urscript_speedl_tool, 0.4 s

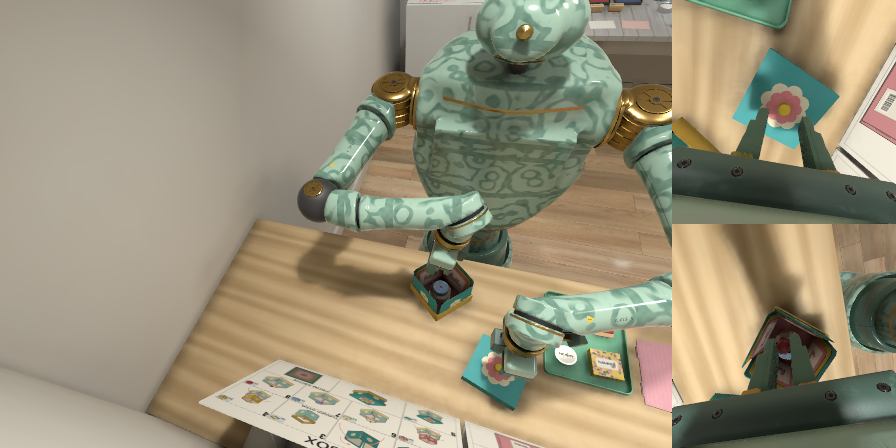R 121 735 426, -20 98 8, 36 0 93, 15. L 237 782 219, -1 100 -1, -29 -1 -96, 36. Base. Camera 859, -11 78 61, 99 14 0

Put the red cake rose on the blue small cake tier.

speedl(in_tool([-0.070, -0.009, 0.006, 0.02, 0.01, -0.12]), a=5) # right
rq_move(229) # right
speedl(in_tool([0.000, 0.000, 0.000, 0.00, 0.00, 0.00]), a=5) # left
rq_move(172) # left
set_base([0.000, 0.000, 0.000])
